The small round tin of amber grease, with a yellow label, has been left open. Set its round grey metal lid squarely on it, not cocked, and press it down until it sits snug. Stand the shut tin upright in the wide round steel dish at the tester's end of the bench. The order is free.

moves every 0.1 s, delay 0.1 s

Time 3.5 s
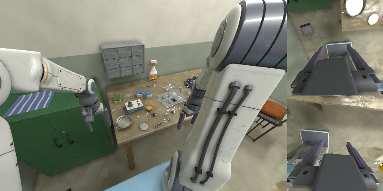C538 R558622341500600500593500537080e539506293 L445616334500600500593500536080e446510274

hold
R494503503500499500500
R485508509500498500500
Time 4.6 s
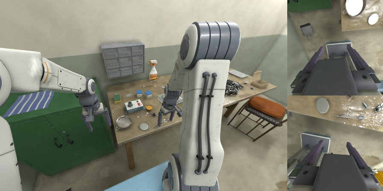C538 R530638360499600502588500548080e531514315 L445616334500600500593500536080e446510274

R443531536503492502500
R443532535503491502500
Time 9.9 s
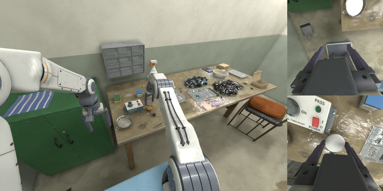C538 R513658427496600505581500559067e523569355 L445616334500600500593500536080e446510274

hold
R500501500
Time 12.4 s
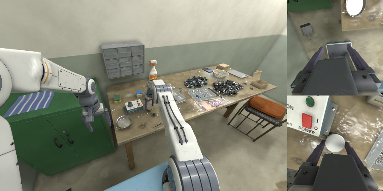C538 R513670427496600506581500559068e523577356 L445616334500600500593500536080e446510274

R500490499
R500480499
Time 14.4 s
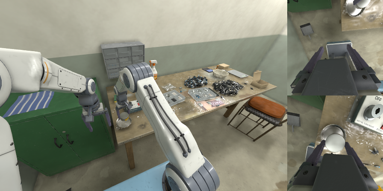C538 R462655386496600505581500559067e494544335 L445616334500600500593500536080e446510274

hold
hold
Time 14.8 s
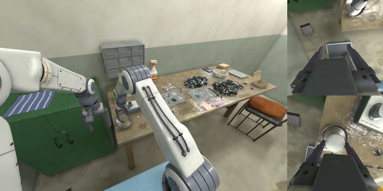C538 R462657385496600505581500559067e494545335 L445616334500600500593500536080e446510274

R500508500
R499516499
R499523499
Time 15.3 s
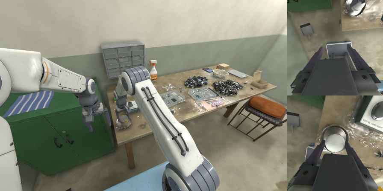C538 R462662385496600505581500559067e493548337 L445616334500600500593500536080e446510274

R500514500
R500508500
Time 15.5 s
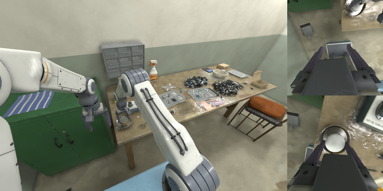C538 R462665385496600505581500559067e492550337 L445616334500600500593500536080e446510274

hold
hold
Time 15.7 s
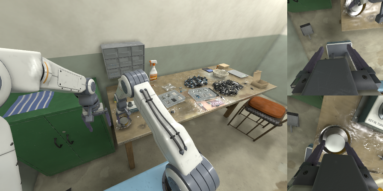C538 R462666385496600506581500559067e492551337 L445616334500600500593500536080e446510274

hold
R500501500500500500513
hold
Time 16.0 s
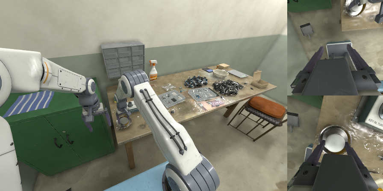C538 R462666385496600506581500559067e492551338 L445616334500600500593500536080e446510274

hold
hold
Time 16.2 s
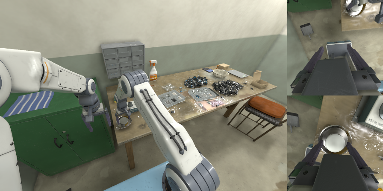C538 R462667385496600506581500559080e492551338 L445616334500600500593500536080e446510274

R500495500
R500485500
R501470499
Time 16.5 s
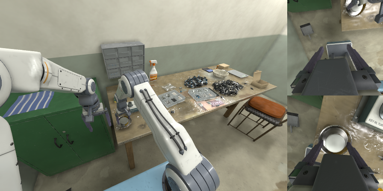C538 R462666385496600506581500559080e492550337 L445616334500600500593500536080e446510274

R502455497
R503445493
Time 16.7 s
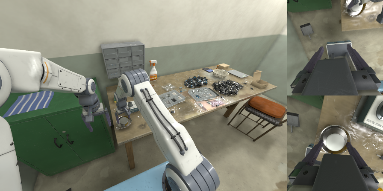C538 R462659385496600506581500559080e493546335 L445616334500600500593500536080e446510274

R505441487
R506447484
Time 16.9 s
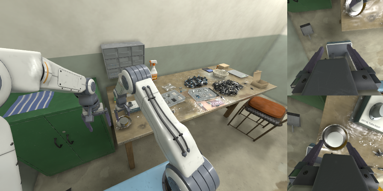C538 R462650383496600506581500559080e495539332 L445616334500600500593500536080e446510274

R506457485
R504471489
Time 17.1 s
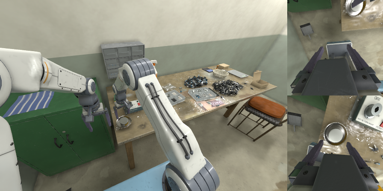C538 R463644381496600506581500559080e498533328 L445616334500600500593500536080e446510274

R503484494
R501493497
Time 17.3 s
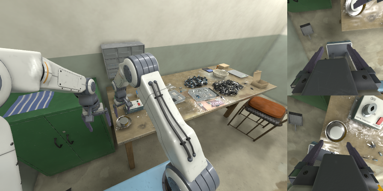C538 R464638379496600506581500559080e499531326 L445616334500600500593500536080e446510274

hold
hold
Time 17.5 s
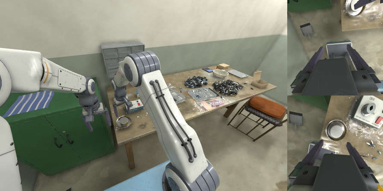C538 R464638379496600506581500559080e499531326 L445616334500600500593500536080e446510274

hold
hold
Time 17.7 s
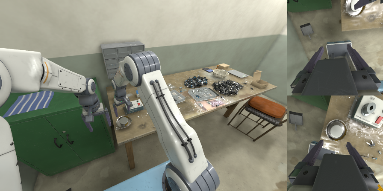C538 R464638379496600506581500559080e499531326 L445616334500600500593500536080e446510274

hold
hold
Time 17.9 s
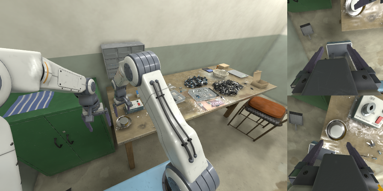C538 R464638379496600506581500559080e499531326 L445616334500600500593500536080e446510274

hold
hold
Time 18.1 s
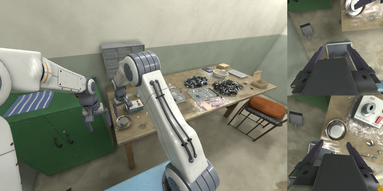C538 R464638379496600506581500559080e499531326 L445616334500600500593500536080e446510274

hold
hold
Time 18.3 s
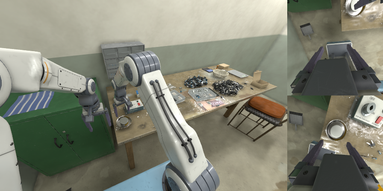C538 R464638379496600506581500559080e499531326 L445616334500600500593500536080e446510274

done
